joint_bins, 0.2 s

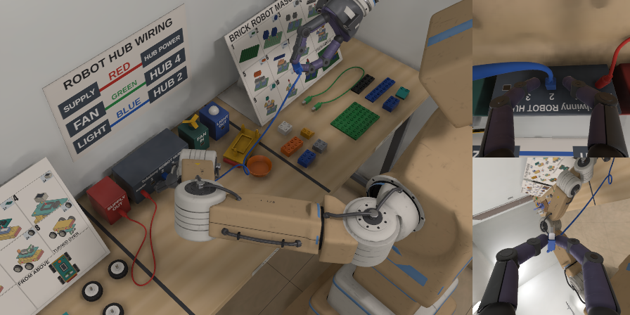R joints 136 16 -94 99 -21 21 -29, 328 134 501, 8 89 -45, -40 -39 -83, 6, tips 0 -11 146, 0 12 146. L joints 91 40 -119 88 -32 -27 43, 580 322 45, 64 0 -77, -3 100 -2, 32, tips 0 25 146, 0 -24 146. Torso joints 487. Base. Camera -134 737 1152, 45 -42 -78, -69 -73 -1

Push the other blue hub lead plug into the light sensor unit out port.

128 128 128 128 128 128 128 0 128 128 128 128 128 128 135 133 131 138 119 126 132 65 128 128 128 128 128 128 128 128 128 128
